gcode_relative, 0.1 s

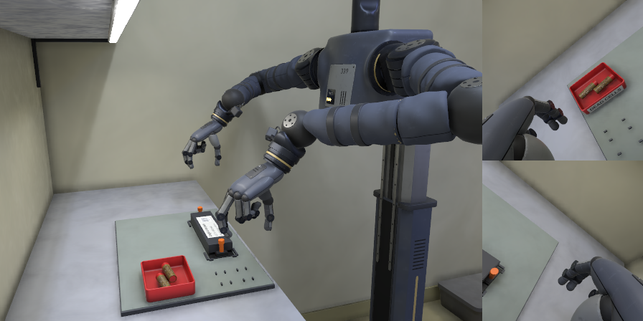R 429 -296 165, 0 1 -100, 100 -1 0, 69, tips 14 4 124, 24 89 125, 7 89 125, -9 40 66, -21 39 59. L 464 224 154, 0 0 -100, -100 1 0, 70, tips 15 -4 124, 24 -89 126, 7 -89 125, -10 -40 66, -21 -39 60. Base. Camera 716 955 477, -30 -92 -23, -95 31 -1

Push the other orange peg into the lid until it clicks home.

M2
